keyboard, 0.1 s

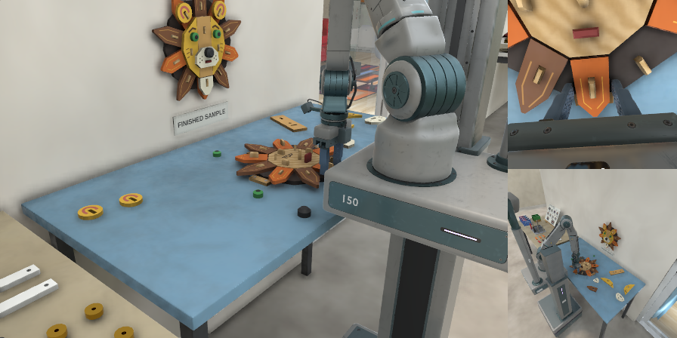R 197 455 1078, 0 100 1, 65 0 76, 53. Base. Camera 1302, 0 39 92, 100 1 0

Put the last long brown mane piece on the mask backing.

> r6 w1
